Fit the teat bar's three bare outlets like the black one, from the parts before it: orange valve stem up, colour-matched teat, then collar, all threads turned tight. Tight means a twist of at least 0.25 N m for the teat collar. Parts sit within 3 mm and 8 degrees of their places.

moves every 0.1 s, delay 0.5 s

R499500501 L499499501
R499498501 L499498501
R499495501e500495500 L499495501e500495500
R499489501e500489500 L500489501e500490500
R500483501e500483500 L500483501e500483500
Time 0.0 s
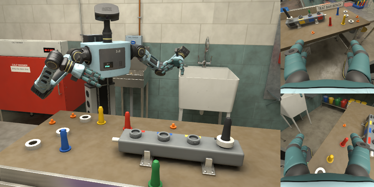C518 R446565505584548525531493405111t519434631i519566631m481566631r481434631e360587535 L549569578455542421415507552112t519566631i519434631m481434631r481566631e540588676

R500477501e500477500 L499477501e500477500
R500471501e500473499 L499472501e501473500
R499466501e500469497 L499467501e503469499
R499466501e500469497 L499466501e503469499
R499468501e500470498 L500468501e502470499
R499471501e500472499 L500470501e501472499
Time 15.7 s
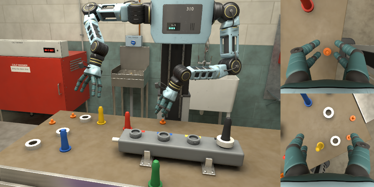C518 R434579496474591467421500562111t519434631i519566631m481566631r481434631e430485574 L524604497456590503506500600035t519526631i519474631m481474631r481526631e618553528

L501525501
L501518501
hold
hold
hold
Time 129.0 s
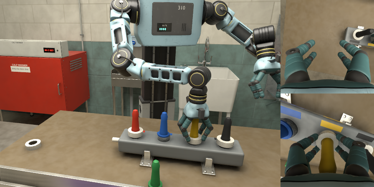C518 R548596422500600501599500513040t519472631i519528631m481528631r481472631e483536462 L616559431504590458400506503060t519538631i519462631m481462631r481538631e646526522

R499497501t500496500i500504500m500504500r500496500
R499491501499499500500t500490500i500509500m500509500r500490500
R499480501499495500500i500510500m500509500r500489500
R499464501500488500500t500494500i500507500m500506500r500492500
R499446500500482500500i500503500r500497500
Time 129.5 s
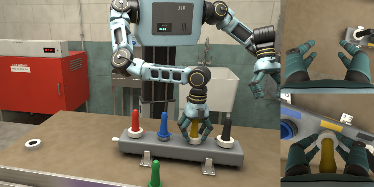C518 R548596422500600501599500511042t518471631i519530631m481530631r481471631e483536462 L616559431504590458400506503060t519538631i519462631m481462631r481538631e646526522

R496434501500476500500e489476477
R491429502498472501500e482469473
R478433505495468502500i500499500e468462470
R462441507492464503500e452460475
R446454509489461505500e436458482
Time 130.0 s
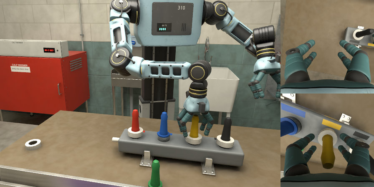C518 R548589422500600500598500518062t519461631i519539631m481539631r481461631e482535461 L616559431504590458400506503060t519538631i519462631m481462631r481538631e646526522

R433468510488459507500e427463495
R425481511487459509500
R420492510488460510500
R419500509489461511500
R419506508490462513500
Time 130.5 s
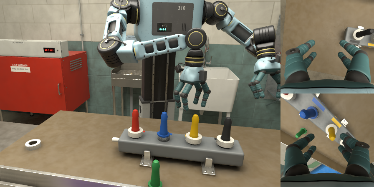C518 R542563422500600493583504555062t519461631i519539631m481539631r481460631e472524451 L617559431504590458400506503060t519538631i519462631m481462631r481538631e647526522

R419511508491462514500
R420514508493462515500
R421518509495461515500
R423520509497461516500
R424523510500460516500
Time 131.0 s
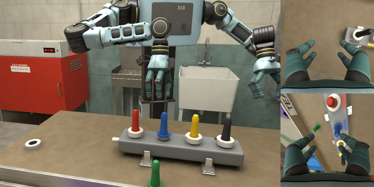C518 R512557425498596474541525588062t519461631i519539631m481539631r481460631e442512454 L616559431504590457400506503060t519538631i519462631m481462631r481538631e647526522

R425525510502460516500
R426527511505460515500
R426529511507461514500
R427530512509461513500
R427532512511461512500
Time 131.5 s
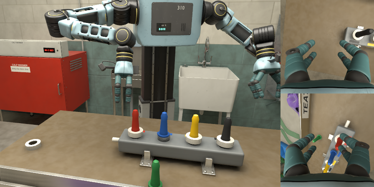C518 R480564427497593463485536592062t519461631i519539631m481539631r481460631e416499476 L616559431504590458400506503060t519538631i519462631m481462631r481538631e647526522

R428533513512462510500
R428533513513463508500
R428534513514463506500
R427534514514464505500
R427535514513465504500
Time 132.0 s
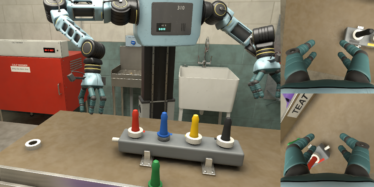C518 R451576430497595469433521571062t519461631i519539631m481539631r481460631e408485495 L616559431504590458400506503060t519538631i519462631m481462631r481538631e646526522

R427535515512467503500
R428534514510469502500
R430533514508472501500
R438530513506476501500
R449524511503481501500
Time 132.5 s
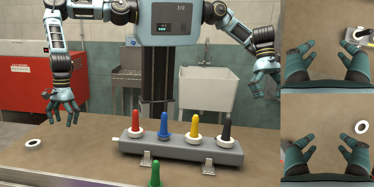C518 R422590435500599487405504531062t519461631i519539631m481539631r481460631e407483497 L616559431504590457400506503060t519538631i519462631m481462631r481538631e646526522

R465516508501487501500
R481509505
hold
hold
hold
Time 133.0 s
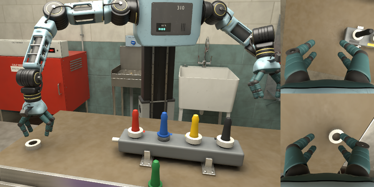C518 R394603440501600499400501493062t519461631i519539631m481539631r481460631e409491491 L616559431504590458400506503060t519538631i519462631m481462631r481538631e646526522

hold
hold
hold
hold
hold
hold
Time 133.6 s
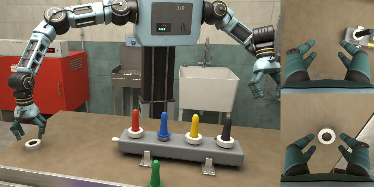C518 R387607441500600500401500485062t519461631i519539631m481539631r481460631e410496489 L616559431504590458400506503060t519538631i519462631m481462631r481538631e646526522

R502509502
R502518502501500500500
R502526502
R501527501
R501520501
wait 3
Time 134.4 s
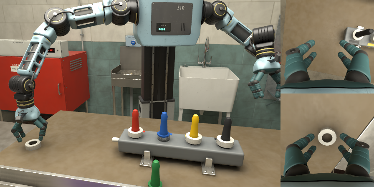C518 R387610441500600500401500485062t519461631i519539631m481539631r481460631e410498488 L616559431504590458400506503060t519538631i519462631m481462631r481538631e646526522

hold
hold
Rt500512500i500489500m500488500r500512500
Rt500506500i500491499m500491499r500509499
Ri500496500m500496500r500504500
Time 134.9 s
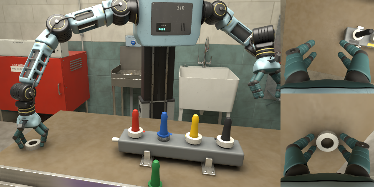C518 R388617441500600501401500485062t519461631i519539631m481539631r481460631e413504485 L616559431504590458400506503060t519538631i519462631m481462631r481538631e646526522

Rt500505500i500495500m500495500r500505500
Rt500509499i500488498m500488498r500512498
Rt500504500i500496500m500496500r500504500
Rt500505499i500490498m500490498r500510498
Rt500513496i500479494m500479494r500521494
R501493501499499500500t500517495i500473491m500473491r500527491
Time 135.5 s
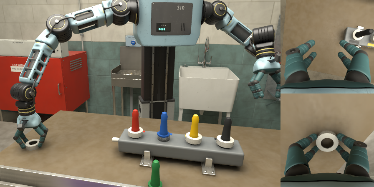C518 R388617441500600501401500485047t519467631i519531631m481531631r481468631e413504485 L616559431504590458400506503060t519538631i519462631m481462631r481538631e646526522

R502483501499497500500t500514496i500477493m500477493r500523493
R508469500500491500500t500512497i500479494m500479494r500520494
R520456499500484500500t500510498i500481495m500482495r500518495
R536449497500476500500t499509498i500483496m500483496r500516496
R552448495500470500500i500484496m500484496
R564451494500466499500t499508498r500515496
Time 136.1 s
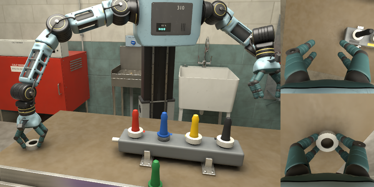C518 R388616441500600501401500484040t519472630i519528631m481528631r481472631e413504486 L616559431504590458400506503060t519538631i519462631m481462631r481538631e646526522

R571455492500463499500i500485496m500485496
R575459492500461499500e497487511
R577463491500460499500t500509498i500484496m500484496
R577465491500460499500
R577466492500459500500
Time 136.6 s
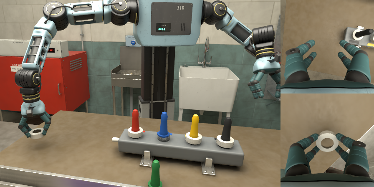C518 R396601440500600500407500463040t519472630i519528631m481528631r481472631e408490492 L616559431504590458400506503060t519538631i519462631m481462631r481538631e646526522

R577467492500459500500
R578468492500458500500
R578470491501458499500
R578470491501458499500
R578472491500458499500
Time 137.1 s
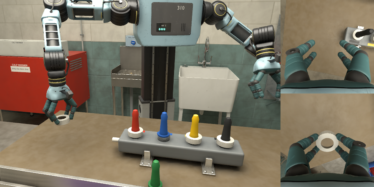C518 R425585437500600500439500421040t519472630i519528631m481528631r481472631e408484496 L616559431504590458400506503060t519538631i519462631m481462631r481538631e646526522

R579473492500459500500
R580476492500460500500e530532448
R581479492500460500500
R582485491500461500500
R583491492500462499500
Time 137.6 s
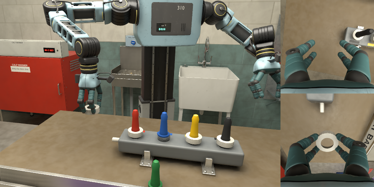C518 R456572434500600500492500400040t519472630i519528631m481528631r481472631e410490488 L616559431504590458400506503060t519538631i519462631m481462631r481538631e646526522

R581500493500465499500
R577508494500469499500
R566513496499474500500
R551515497499481500500
R534513499499488499500
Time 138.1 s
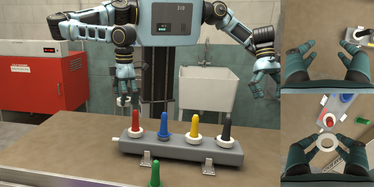C518 R488563430499600500546500411040t519472630i519528631m481528631r481472631e422503468 L616559431504590458400506503060t519538631i519462631m481462631r481538631e646526522

R518508500499494499500
hold
hold
hold
hold
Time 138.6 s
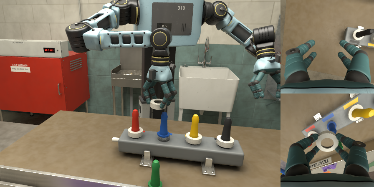C518 R517566428499600500578501438040t519472630i519528631m481528631r481472631e445512452 L616559431504590458400506503060t519538631i519462631m481462631r481538631e647526522

hold
hold
R498500501
hold
hold
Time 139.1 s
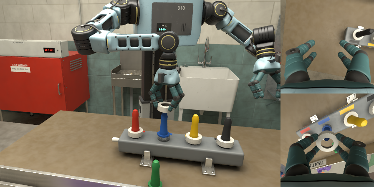C518 R522568428500600500582500442040t519472630i519528631m481528631r481472631e449513451 L616559431504590458400506503060t519538631i519462631m481462631r481538631e647526522

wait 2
R498511500
R498524500
R498539500
R498547500
R499551501
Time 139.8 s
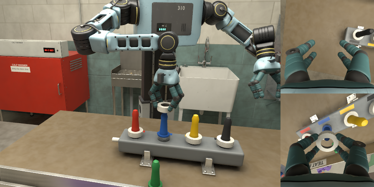C518 R522568428500600500582500442040t519472630i519528631m481528631r481472631e449513451 L616559431504590458400506503060t519538631i519462631m481462631r481538631e647526522

R499550501500499499500i501483495m501483495r501516496
R499542502
R499531502500503499500
R499518501500523500500
R499509501500545500500
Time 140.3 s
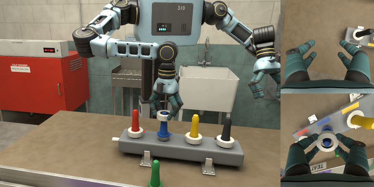C518 R521578427500600500581500442040t519472630i519528631m481528631r481472631e449516452 L616559431504590458400506503060t519538631i519462631m481462631r481538631e647526522

R499503501499562500500
R499501501499570500500
R499500501499573500500e502515511
R499500501500574500500
R499500501500574500500
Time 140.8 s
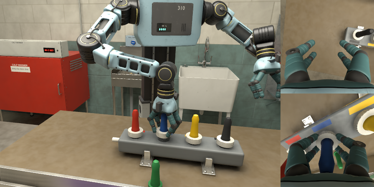C518 R521593427500600500581500441040t519472630i519528631m481528631r481471631e452522454 L616559431504590458400506503060t519538631i519462631m481462631r481538631e647526522

R499500501500574500500
R499500501499573500500
R499500501499573500500
R499500501499573500500i501483496m501484496r501517496e505517514
R499500501499574500500
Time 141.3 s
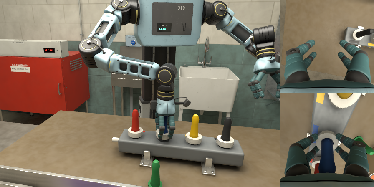C518 R521595427500600500498500400040t519471630i519528630m481528630r481471631e452527458 L616559431504590458400506503060t519538631i519462631m481462631r481538631e647526522

R499500501499574500500
R499500501499574500500
R499500501499574500500
R499500501499574500500e511517516
R499500501499574500500i501484496m501484496r501517496e510513513
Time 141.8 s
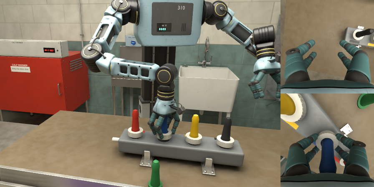C518 R521595427500600501420500440040t519471630i519528630m481528630r481471631e454532462 L616559431504590458400506503060t519538631i519462631m481462631r481538631e646526522

R499500501500574500500e507509508
R499500500500574500500e504503502
R499500500500573500500e501500499
R499500500499573500500t499509499i501484496m501484496r501517496e502500500
R499500500499574500500i501484496m501484496r501516496e501500500
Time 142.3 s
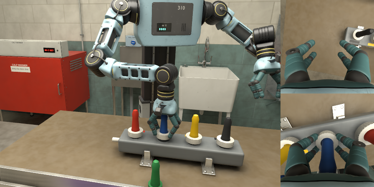C518 R521595427500600500411500546040t519471630i519528631m481528630r481471631e456539468 L616559431504590458400506503060t519538631i519462631m481462631r481538631e646526522

R499500501500574500500i501483496m501484496r501516496e501500499
R499500501500574500500i501484496m501484496r501516496e500499498
R498500501500574500500i501485496m501485496r501515496e501500500
R498500501500574500500t500508498i501485496m501486496r501514496e501500500
R498500501500574500500i501486497m501486497r501514497
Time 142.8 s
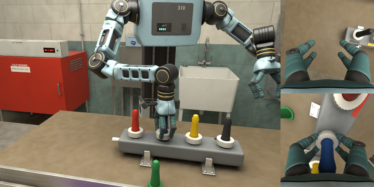C518 R522595427500600500492500600040t519471630i519528631m481528631r481472631e458541470 L616559431504590457400506503060t519538631i519462631m481462631r481538631e646526522

R499500501500574500500i501486497m501486497r501514497
R499500501499574500500i501486497m501486497r501513497
R499500501499570500500t499507499i501486496m501486497r501513497
R499500501500551500500i501486496m501486497r501513497
R499500501500529500500i501486497m501486497r501514497
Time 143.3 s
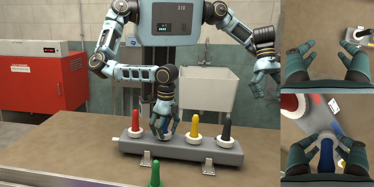C518 R522595427500600500575500567040t519471631i519528631m481528631r481472631e458541470 L616559431504590458400506503060t519538631i519462631m481462631r481538631e646526522

Ri501486497m501486497r501514497
Ri501486497m501486497r501514497
Ri501486497m501486497r501514497
Ri501486497m501486497r501514497
Rt500504500i501493499m501493499r501507499
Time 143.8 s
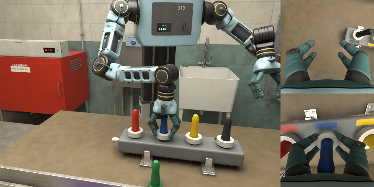C518 R522595427500600500594500467041t519471631i519528631m481528631r481471631e462545475 L616559431504590458400506503060t519538631i519462631m481462631r481538631e646526522

R498500501500499500500t500499500i500499500m500499500r500500499
R498500501500497500500t500498500i500502500m500502500r500498500
R499500501500495500500t500496500i500504500m500504500r500496500
R499500501500483500500t500494500i500506500m500507500r500494500
R499500501500464499500i500507500m500507500r500494500
R499500501500445500500i500504500m500504500r500496500
R499500501500435500500
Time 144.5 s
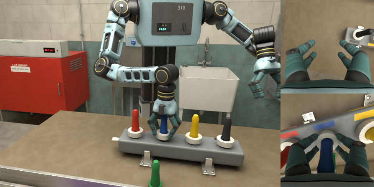C518 R522595427500600500591500458042t519471631i519529631m481529631r481471631e463546476 L616559431504590458400506503060t519538631i519462631m481462631r481538631e646526522

R499500501500430500500
R499500501501429500500
R498500501501429500500
R498500501501429500500
R499500501501429500500
